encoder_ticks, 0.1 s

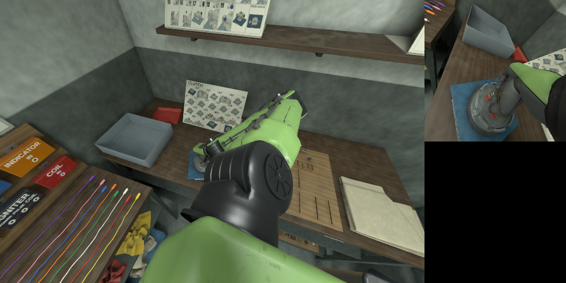R joints -51 73 120 -43 89, 300 -407 97, -1 0 -100, 93 -36 -1, 8, tips 17 31 106, 18 63 108, 7 44 74, -10 40 66. Torso joints 869. Base. Head -66 52. Camera 80 -69 767, 25 -56 -79, -91 -41 0
1463,2874,3411,1560,3062,8,17,31,106,18,63,108,7,44,74,-10,40,66,869,0,0,2048,1297,2641

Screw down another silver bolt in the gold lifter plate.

1467,2869,3413,1555,3061,6,18,32,106,18,60,107,7,44,73,-10,40,65,869,0,0,2048,1297,2641
